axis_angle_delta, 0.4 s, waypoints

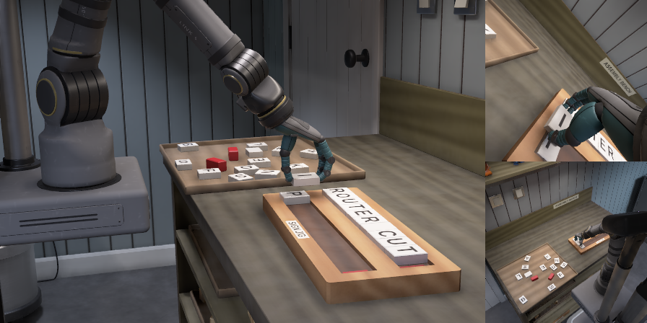R 452 -109 66, 0 0 -100, 100 -5 0, 42, tips 13 12 105, 18 66 105, 4 66 106. Base. Camera 99 -1239 369, 20 95 -23, 98 -21 -3

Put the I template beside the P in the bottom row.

position: -2.5 -5.1 -0.8; rotation: -0.55 -0.62 0.56 0.2; gripper: 2.8; thumb: 0.0 1.5 -0.2; index: 0.0 -0.9 -0.1; middle: 0.0 -0.7 -0.1
base: 0.0 0.0 0.0
